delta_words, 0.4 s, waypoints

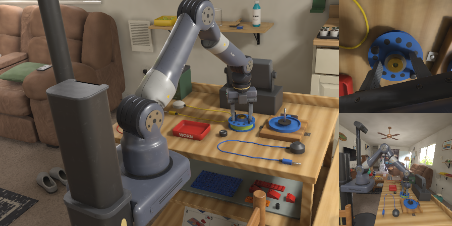R 228 711 1415, -1 100 0, 100 1 -4, 56. Base. Camera 751, -4 43 90, 100 9 0

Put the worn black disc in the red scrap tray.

R up 16 away 1 tipaway 0 B500500500
